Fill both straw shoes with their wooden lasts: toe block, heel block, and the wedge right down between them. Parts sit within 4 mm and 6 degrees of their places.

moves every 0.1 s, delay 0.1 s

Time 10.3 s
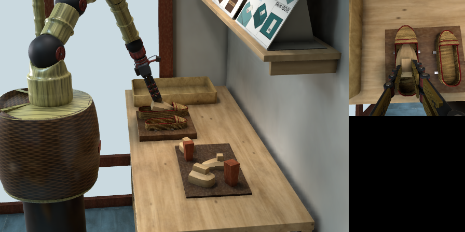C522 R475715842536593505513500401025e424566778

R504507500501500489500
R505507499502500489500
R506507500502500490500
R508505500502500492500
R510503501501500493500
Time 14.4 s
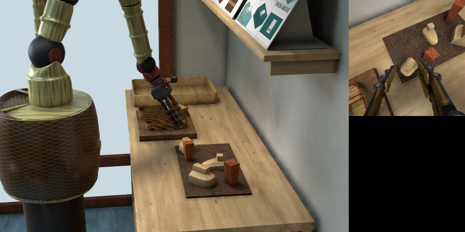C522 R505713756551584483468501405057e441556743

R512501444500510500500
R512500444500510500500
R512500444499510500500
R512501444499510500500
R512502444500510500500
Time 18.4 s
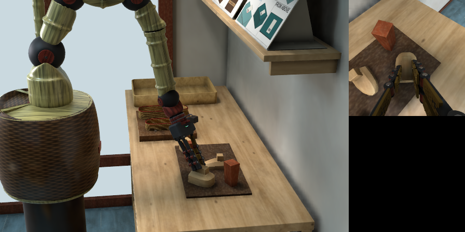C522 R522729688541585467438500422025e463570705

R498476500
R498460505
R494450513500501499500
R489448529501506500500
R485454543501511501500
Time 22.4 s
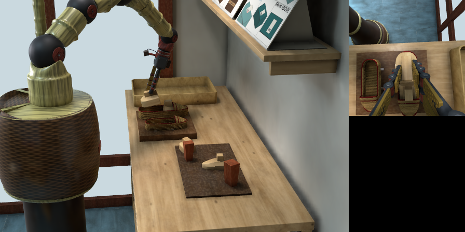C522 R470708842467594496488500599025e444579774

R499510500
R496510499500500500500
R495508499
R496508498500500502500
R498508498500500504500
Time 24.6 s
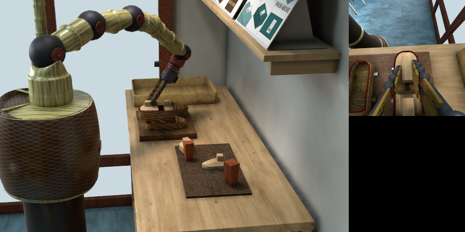C522 R472721842447584493488500599029e453605777

hold
R499498498
hold
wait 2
R500489499
R502480497
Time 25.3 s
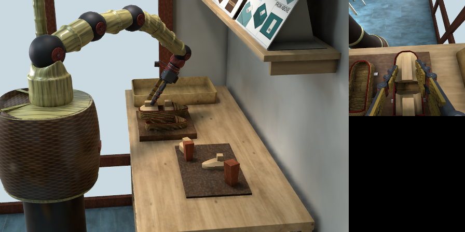C522 R472721842447584493488501599044e453604776

R509472487500501499500
R514473474500503500500
R522477459500509500500
R526486448500515501500
R527492444500520501500
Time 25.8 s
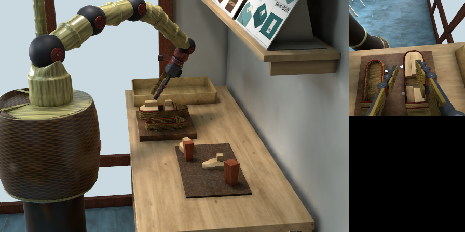C522 R479710830447585498496501600044e459587766

R524496446500524501500
R522497449500526500500
R521498450499526500503
R521498450499526500500
R522499449500527500507
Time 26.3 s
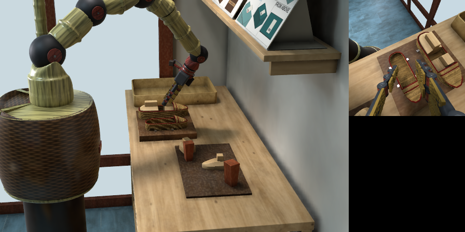C522 R493709804450584521540500592044e467573744

R522498449500527500500
R521498449500526501510
R521498450500526500500
R521499450500527500509
R520499450500527500500
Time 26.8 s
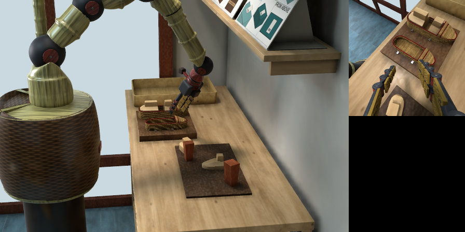C522 R503709780463583541575500566057e471565727

R520499450500527500509
R520499450500527500500
R520499450500527500508
R521499450500527500500
R521499451500527500505
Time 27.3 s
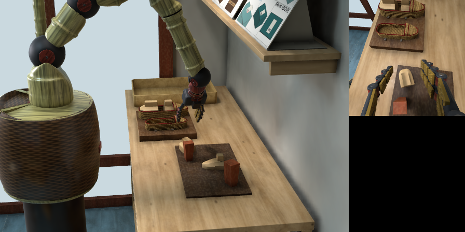C522 R516709752490583555598500518075e472559703

R521498451500527500500
R520498451500528500500
R520499452500528499500
R521499452499527499500
R521499452499527500500
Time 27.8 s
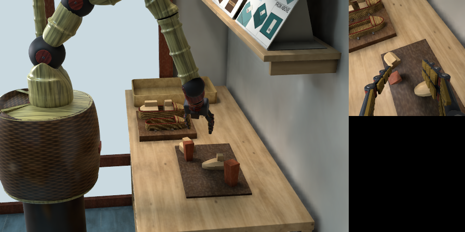C522 R527710727518582554595501468078e469557688

R522498452500528500500
R521499453500528499500
R522499452500528499500
R524500450500526499500
R526501448499523499500
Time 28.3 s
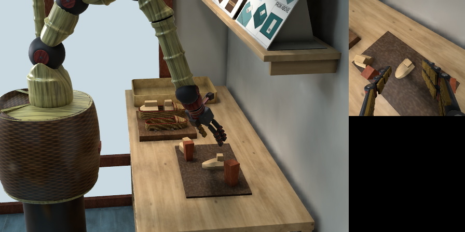C522 R539710702541582540568501427078e466558679

R524504450499517499500
R522506457499511499500
R516509470
R509509482
R503505493
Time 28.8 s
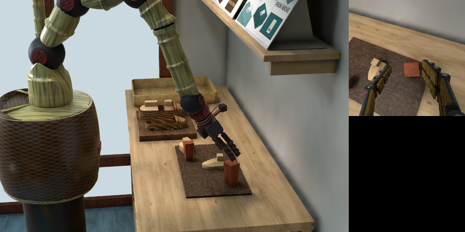C522 R550714681549582530551501414078e469564670

hold
hold
R499498501500501500500
hold
R499499500500500500500
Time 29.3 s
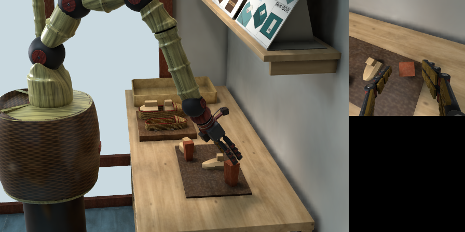C522 R551715680549582529550500414078e469564670

R499500500500499500488
R500506501
R501513501500499500500
R501518501
R501519501
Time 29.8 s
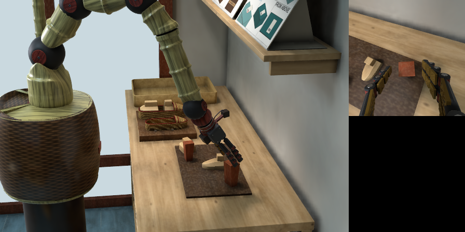C522 R551719680549582530552501414073e472568669

R501515501
R500511501
R500505501
hold
hold
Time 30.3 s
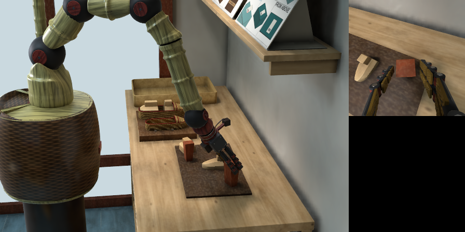C522 R552726680549582530552501414066e474574669

R498498500500500499468
hold
hold
hold
hold
hold
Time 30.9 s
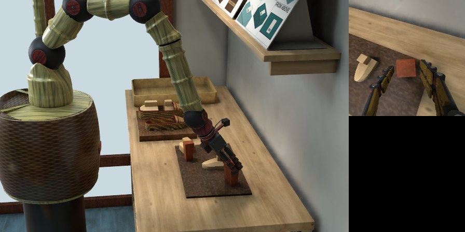C522 R552726680549582530552500414066e474574669

hold
hold
hold
hold
hold
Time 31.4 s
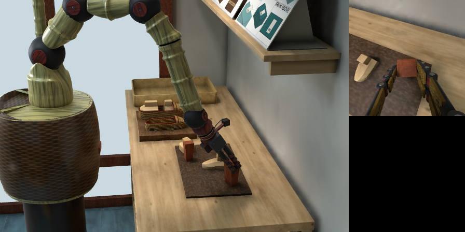C522 R552726680549582530552500414046e474574669

hold
hold
hold
hold
hold
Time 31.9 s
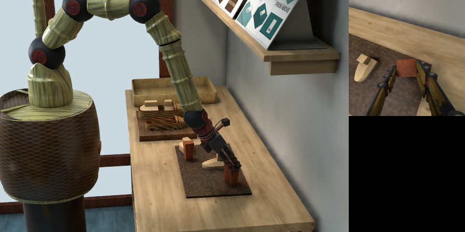C522 R552726680549582530552500414045e473574669

hold
hold
R499499501
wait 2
R499490501
R499480502
R497467506
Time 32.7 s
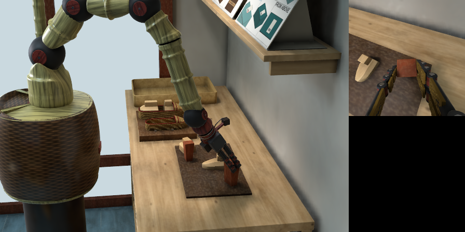C522 R552722681549582530551500414045e472571670

R492460513
R488457525500500501500
R483462537500501501500
R479472546499502501500
R477481551499502501500
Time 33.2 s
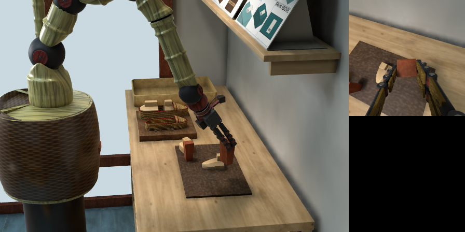C522 R547705692549582529550500414045e465556677

R476487553500503502500
R477491552500504502500
R476493551500504502500
R475494551500504501500
R476494552500504501500
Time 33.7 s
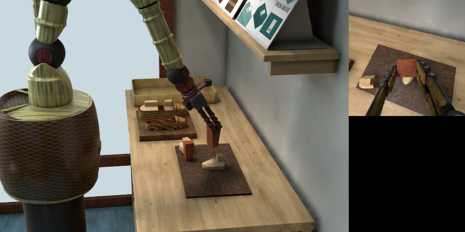C522 R534700722549584523543500410045e449550698

R476494551500504501500
R477494549500504501500
R478494546501503500500
R478495545501503500500
R477495545501503500500
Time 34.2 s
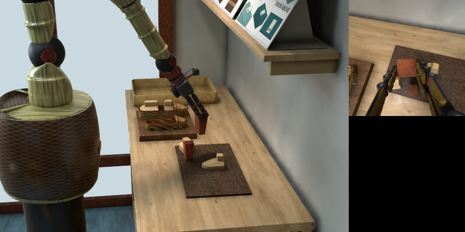C522 R523698747549585519537500407045e426558707

R475495547501504500500e473521512
R475495550501504499500e491505520
R477497553501504499500e498500524
R476497552501504500500e498501525
R475494551501504500500e498499527
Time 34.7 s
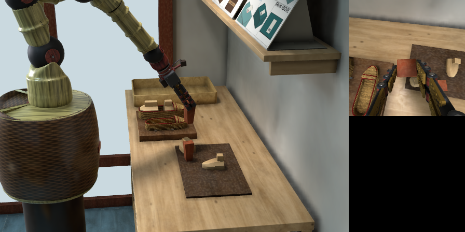C522 R511697773552584515530499404045e417564715

R474493550501504499500
R475494550502504499500
R475494550502504499500
R476494551501504499500
R476495552501504499500
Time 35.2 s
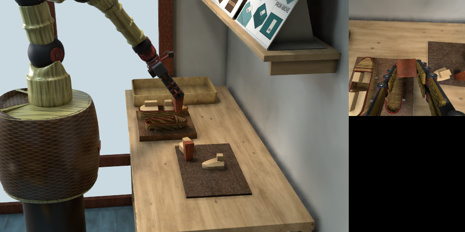C522 R500695797554583512523500403045e414566725

R476495551501504499500
R476494551501504499500
R476494551501504499500
R476496551501503499500
R476499547501502500500
